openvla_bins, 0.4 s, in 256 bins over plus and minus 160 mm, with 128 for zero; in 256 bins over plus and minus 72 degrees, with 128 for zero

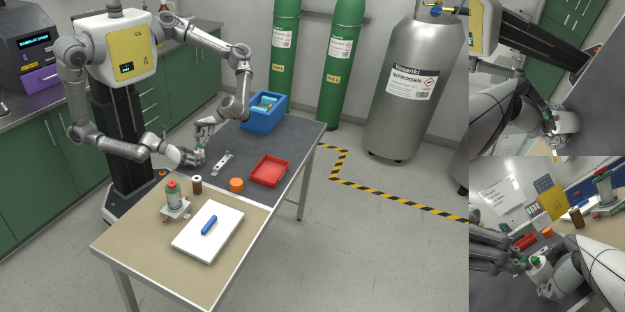R -166 3 1506, 82 11 57, 43 55 -72, 41, tips 14 20 134, 26 77 136, 7 77 136, -11 47 60. L -155 -54 1487, -26 95 17, 88 31 -37, 2, tips 16 -37 134, 18 -62 136, 7 -48 68, -12 -47 60. Base. Camera 937, 0 -80 -60

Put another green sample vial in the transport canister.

128 128 128 128 128 128 64 128 128 128 128 128 128 128 128 128 128 128 128 128 132 131 128 128 128 0 128 128 128 128 128 128 128 128 128 128 128 128 128 128 128
